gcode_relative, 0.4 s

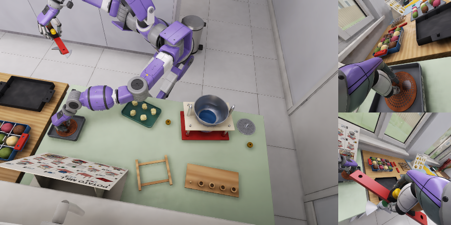R 515 -215 335, 0 0 -100, 98 -18 0, 23, tips 15 26 124, 21 64 125, 3 64 125, -13 64 121. L 730 31 31, 0 -1 -100, -93 38 0, 5, tips 15 -36 125, 22 -57 126, 4 -54 125, -13 -50 122. Base. Camera 783 733 1034, -42 -32 -85, -69 72 7

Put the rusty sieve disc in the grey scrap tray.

T1 G91 G1 X0.0 Y0.0 Z0.0 A0.0 B0.0 C0.0 S8.3
T2 G91 G1 X-11.0 Y17.9 Z64.9 A0.1 B0.1 C1.6 S20.7
T2 M100 (thumb) -0.1 8.6 -0.3
T2 M100 (index) 0.3 -9.5 -0.2
T2 M100 (middle) -0.1 -10.6 0.1
T2 M100 (ring) 0.0 -11.9 -0.1
